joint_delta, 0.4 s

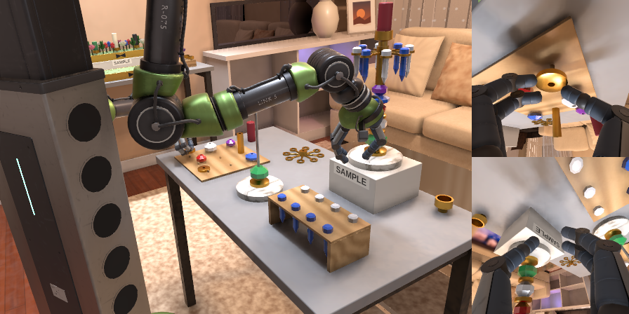R joints 49 -20 126 5 -62 -158, 339 -438 179, 31 14 -94, -42 91 0, 31, tips 0 -24 146, 12 24 147, -12 24 147. L joints 4 -8 89 5 -32 -152, 513 194 30, 23 -35 -91, 90 44 6, 26, tips 0 22 129, 12 -25 131, -12 -17 128. Torso joints 678. Base. Camera -498 -659 538, 77 51 -39, 52 -85 -7

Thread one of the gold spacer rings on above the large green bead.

R500500500500500500501t500500500i500500500m500500500 L393459688376350662485t500494497i500509497m500499500 B500500500
